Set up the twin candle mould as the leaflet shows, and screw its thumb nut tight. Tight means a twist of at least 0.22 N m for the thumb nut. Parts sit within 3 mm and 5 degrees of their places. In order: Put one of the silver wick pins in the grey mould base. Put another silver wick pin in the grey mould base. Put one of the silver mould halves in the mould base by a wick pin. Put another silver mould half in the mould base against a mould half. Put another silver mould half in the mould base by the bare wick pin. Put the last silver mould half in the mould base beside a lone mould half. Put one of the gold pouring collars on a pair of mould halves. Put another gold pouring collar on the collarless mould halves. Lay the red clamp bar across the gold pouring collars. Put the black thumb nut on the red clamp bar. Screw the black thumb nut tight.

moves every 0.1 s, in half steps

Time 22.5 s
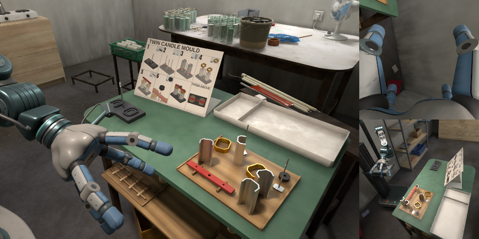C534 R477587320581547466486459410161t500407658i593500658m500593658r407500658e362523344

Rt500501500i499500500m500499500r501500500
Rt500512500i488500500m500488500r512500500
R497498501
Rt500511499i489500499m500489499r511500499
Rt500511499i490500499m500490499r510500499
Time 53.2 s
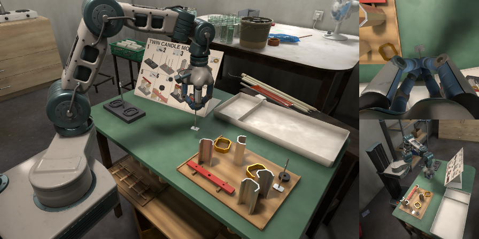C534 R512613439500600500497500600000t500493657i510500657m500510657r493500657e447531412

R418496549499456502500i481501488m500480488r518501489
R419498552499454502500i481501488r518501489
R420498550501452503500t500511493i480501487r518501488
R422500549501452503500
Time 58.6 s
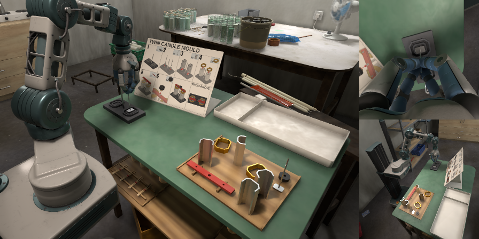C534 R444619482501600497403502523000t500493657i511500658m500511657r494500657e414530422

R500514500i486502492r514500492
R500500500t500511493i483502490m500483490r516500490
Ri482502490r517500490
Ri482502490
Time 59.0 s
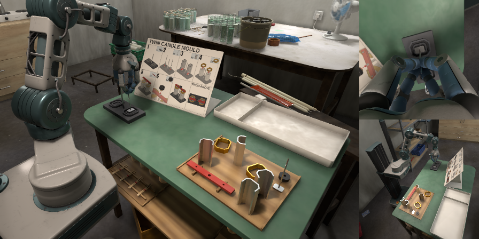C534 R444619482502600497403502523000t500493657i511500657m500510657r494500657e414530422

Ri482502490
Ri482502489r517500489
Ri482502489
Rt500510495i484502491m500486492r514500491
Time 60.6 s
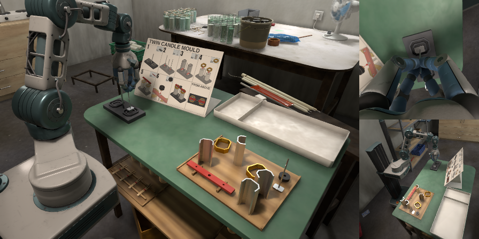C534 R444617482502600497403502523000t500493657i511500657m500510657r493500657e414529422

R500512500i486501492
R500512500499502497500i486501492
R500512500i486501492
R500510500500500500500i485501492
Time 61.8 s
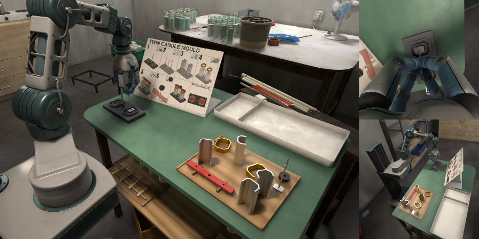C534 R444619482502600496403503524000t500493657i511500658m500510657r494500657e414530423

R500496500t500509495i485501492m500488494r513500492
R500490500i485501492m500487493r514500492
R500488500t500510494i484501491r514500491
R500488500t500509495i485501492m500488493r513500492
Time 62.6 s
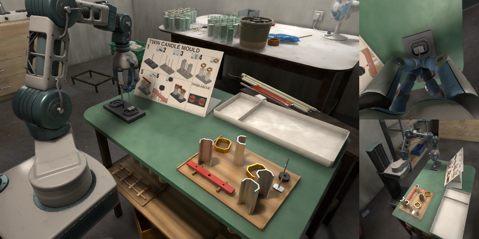C534 R444617482502600496403503525000t500493657i511500658m500510657r494500657e414529422

Ri485501492
R501502498i485501492
R501506498499500502500i485501492
R500510500499500504500i485501491m500487493r514500492
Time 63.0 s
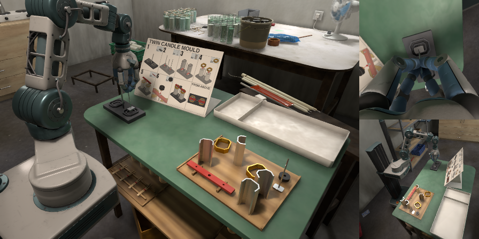C534 R444617482502600496403503524000t500493657i511500658m500510657r494500657e414529422

R502510501499502504500i485501491m500488493r513500492
R503510499499502504500i485501492
R501510498i485501492
R500512500i485501492
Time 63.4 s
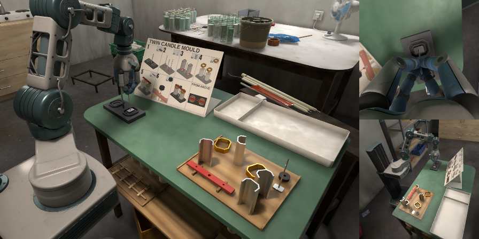C534 R444619482499600495403500525000t500493657i511500658m500510657r494500657e415530423

R500512500t500510495i484501491m501487493r514500492
R500512500i484501491
Ri484501491
R500500500i484501491
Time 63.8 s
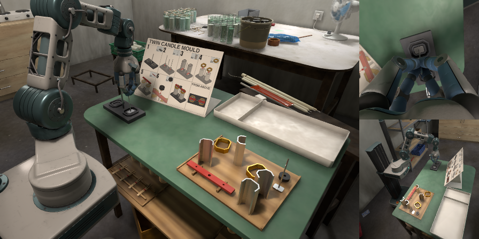C534 R444621482499600495403500525000t500493657i511500658m500510657r494500657e416530424

Rt500510494i483501491m501486493r515500491
Ri483501491
Ri483501491
Ri483501490m501486492
Ri483501490m501486492
R500498500t500512494i481501489m501484491r517500490
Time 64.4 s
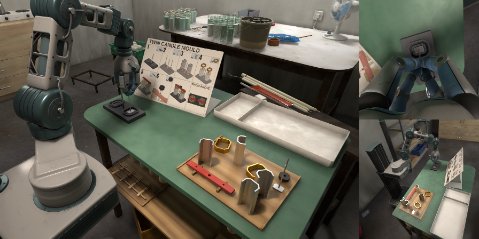C534 R444621482499600495403500525000t500493657i511500658m500510657r494500657e416530424

R500492500t500510494i483501490m501486492r515500491
R500484500t500509495i485501492m501488494r513500492
R500480500i485501492m501488494
R500482500i485501492
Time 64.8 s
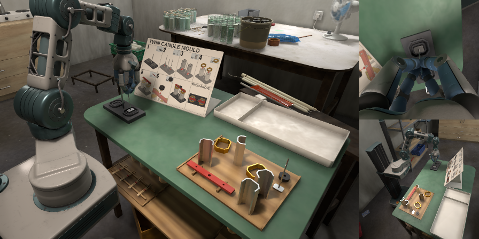C534 R444618482499600495403500525000t500493657i511500658m500511658r494500657e415530423

Ri485501491m501488493
Ri485501491m501488493
Ri485501492m501488493
Ri486501492m501488493
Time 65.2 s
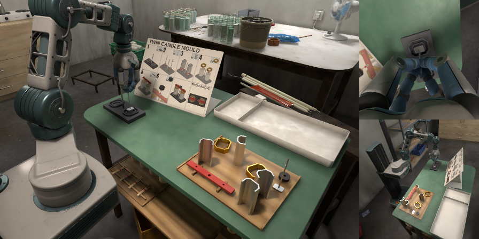C534 R444617482499600495403500525000t500493657i511500658m500510658r493500657e415530423

Ri486501492
R503502499502500501500i486501492m501488493
R503506499504498501500i485501492
R501510496i486501492m501488494
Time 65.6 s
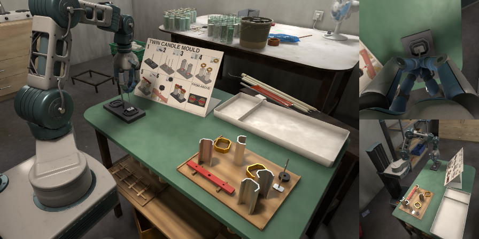C534 R444618482499600496403500525000t500493657i511500658m500511657r493500657e416529422

R500510496502498501500i486501492
R501512498i485501492m501488493
R500512500i486501492m501488493
R500510500i486501492m501488493
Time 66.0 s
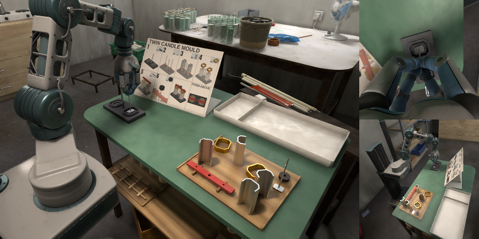C534 R444620481498600497403499524000t500493657i511500658m500511657r493500657e416530422

R500506500i486501492m501488493
Ri486501492m501488493
Ri486501492
Rt500511494i484501491m501486493r516500491
Rt500512493i482501489m501484491r518500489
R500502500t500507496i489501494m500490495r511500494
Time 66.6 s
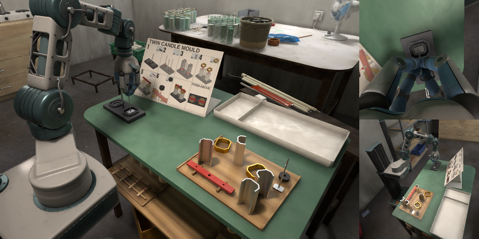C534 R444621481499600497403499524000t500493657i511500658m500511658r493500657e416530423

Rt500501499i498500499m500498499r502500499
Rt500498500i502500500m500502500r497500500
Rt500496500i504500500m500504500r495500500
Rt500490500i507500499m500508499r490500500
Rt500490500i509500499m500509499r490500500
Ri504500500m500504500r493500500
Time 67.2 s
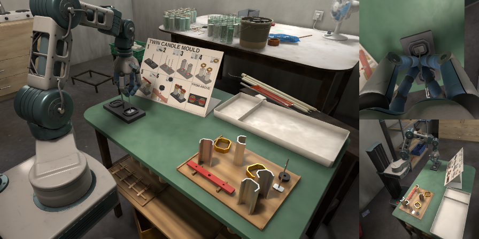C534 R444621481499600497403499524015t500484657i518500657m500518657r485500657e416530423

hold
hold
Ri499500500
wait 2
R501480498
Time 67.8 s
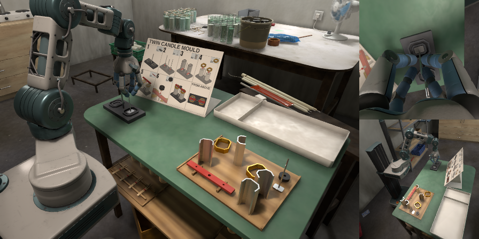C534 R444621481498600497403499524019t500481657i519500657m500519657r481500657e416530423

R504458495t500499500i501500500m500501500r499500500
R519442484503504499500
R538438470505508498500
R562452447512512496500
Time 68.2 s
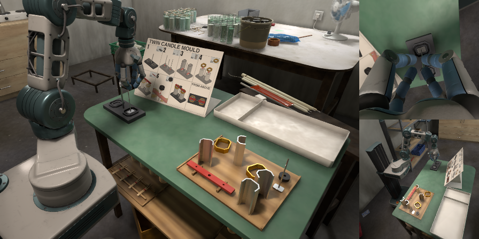C534 R449609477500600501404500527021t500480657i520500657m500520657r480500657e415527417

R582472429520516493500
R590488420528518490500
R590496420529520486500
R588502421530520484500
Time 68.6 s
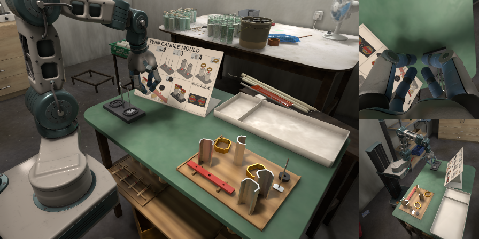C534 R469607461509598520409500541021t500480657i520500657m500520657r480500657e413523402

R589504422528522483500
R590502420524524482500
R592502420517524483500
R591502422512524487500
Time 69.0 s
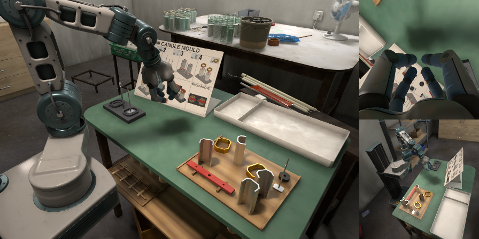C534 R488607445525591533417503555021t500480657i520500657m500520657r480500657e410522398

R593504423506526491500
R594502421500528494500
R594502421498528495500
R594502421499526497500
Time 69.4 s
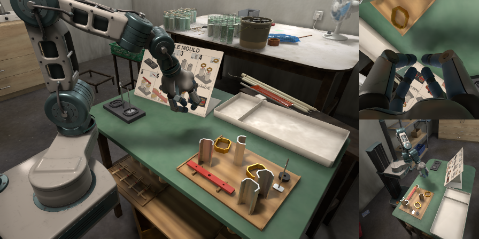C534 R508608428535590528429505570021t500480657i520500657m500520657r480500657e419522400

R594502421499526497500
R594502421498526499500
R593502423497526501500
R595502424494526509500e588512490
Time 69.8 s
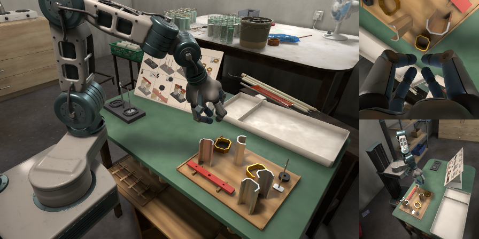C534 R529608411538590520444506582021t500480657i520500657m500520657r480500657e435523399

R595502424491526516500e604522488
R592502425489524523500
R595502424487522527500
R597502425489520532500
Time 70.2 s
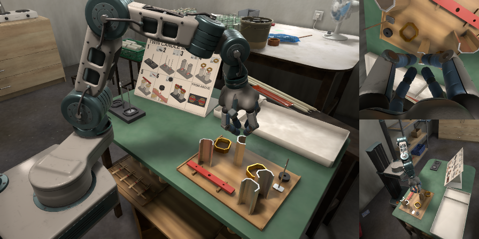C534 R548609395523597507458504590021t500480657i520500657m500520657r480500657e459528395

R596502426491520533500
R594502426493518529500
R591506429495516524500
R577508436498512516500
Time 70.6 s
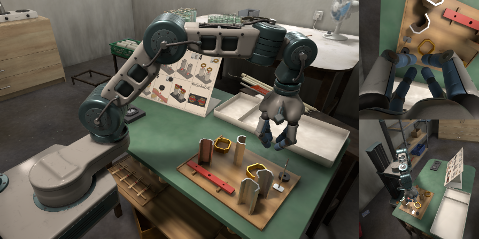C534 R567610380502600500469500595021t500480657i520500657m500520657r480500657e491539387

R561512449499510508500
R541516467499506502500
R524518484
R509512493
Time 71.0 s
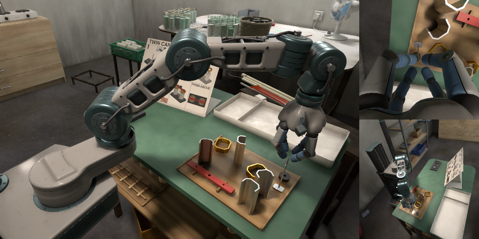C534 R575613373499600500472500596021t500480657i520500657m500520657r480500657e503546381

hold
hold
hold
hold
